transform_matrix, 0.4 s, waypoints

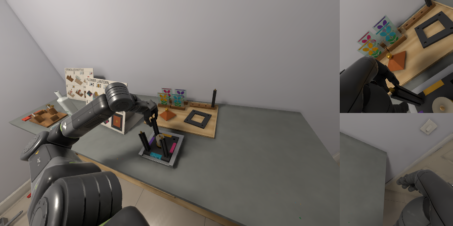R 417 -128 402, 0 0 -100, 100 0 0, 96, tips 15 -12 123, 21 106 124, 4 106 125, -13 107 122, -28 104 102. L 349 430 137, 2 1 -100, -94 -34 -2, 21, tips 15 -22 125, 15 -71 126, 6 -44 72, -10 -41 63, -21 -39 58. Base. Head 44 31. Camera 143 64 492, 52 59 -62, 69 -72 -12
right matrix: 0.000 1.000 0.001 0.417 1.000 0.000 -0.002 -0.128 -0.002 0.001 -1.000 0.402; gripper: 0.096; thumb: 0.015 -0.012 0.123; index: 0.021 0.106 0.124; middle: 0.004 0.106 0.125; ring: -0.013 0.107 0.122; little: -0.028 0.104 0.102
left matrix: 0.342 -0.939 0.021 0.349 -0.940 -0.342 0.009 0.430 -0.002 -0.023 -1.000 0.137; gripper: 0.021; thumb: 0.015 -0.022 0.125; index: 0.015 -0.071 0.126; middle: 0.006 -0.044 0.072; ring: -0.010 -0.041 0.063; little: -0.021 -0.039 0.058
base: 0.000 0.000 0.000
head: 0.770 0.549

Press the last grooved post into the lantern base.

right matrix: 0.000 1.000 -0.002 0.417 1.000 0.000 -0.001 -0.127 -0.001 -0.002 -1.000 0.402
left matrix: 0.342 -0.939 0.023 0.348 -0.940 -0.342 0.007 0.430 0.002 -0.024 -1.000 0.141; index: 0.015 -0.071 0.125; middle: 0.006 -0.043 0.074; ring: -0.010 -0.041 0.065; little: -0.021 -0.039 0.059
base: 0.000 0.000 -0.001
